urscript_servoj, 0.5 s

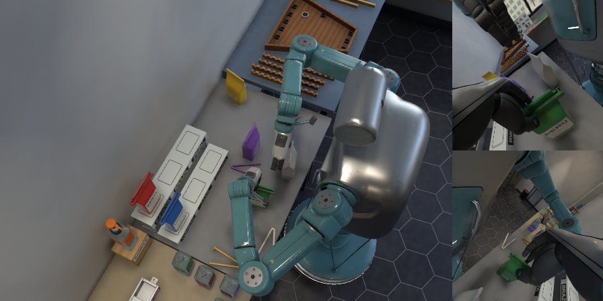R joints 95 11 -77 119 86 -66 13, 283 97 278, 1 0 -100, -10 100 0, 28, tips 15 25 124, 21 68 125, 4 68 125. L joints 65 68 -68 131 91 -58 -23, 344 176 156, -3 0 -100, -18 98 0, 25, tips 15 -27 124, 21 -67 126, 4 -67 125. Torso joints 315. Base. Camera 88 721 1641, 25 -38 -89, -89 -45 -6
servoj([1.6601, 0.1982, -1.3377, 2.0790, 1.5075, -1.1521, 0.2315]) # right
rq_move(181) # right
set_thumb([0.015, 0.025, 0.124]) # right
set_index([0.021, 0.068, 0.125]) # right
set_middle([0.004, 0.068, 0.125]) # right
servoj([1.1286, 1.1904, -1.1818, 2.2876, 1.5940, -1.0060, -0.3931]) # left
rq_move(189) # left
set_thumb([0.015, -0.027, 0.124]) # left
set_index([0.021, -0.067, 0.126]) # left
set_middle([0.004, -0.067, 0.125]) # left
set_torso([0.315])
set_base([0.000, 0.000, 0.0000])

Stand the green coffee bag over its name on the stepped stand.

servoj([1.6714, 0.2137, -1.3239, 2.0882, 1.5335, -1.1626, 0.2264]) # right
set_index([0.021, 0.069, 0.125]) # right
servoj([1.1178, 1.2138, -1.1833, 2.3427, 1.5720, -0.9913, -0.4163]) # left
set_thumb([0.015, -0.026, 0.124]) # left
set_middle([0.004, -0.066, 0.125]) # left
